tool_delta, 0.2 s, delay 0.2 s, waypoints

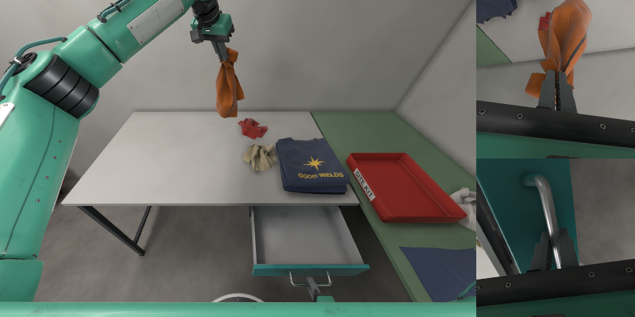R 263 772 125, -1 56 83, 1 83 -56, 12. L -51 173 656, 23 87 44, -90 1 44, 3. Base. Head 0 45. Camera 1469, 0 71 70, 100 0 0

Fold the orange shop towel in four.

R502510485498500500488 L500500499499501499497 B500500500 E500500
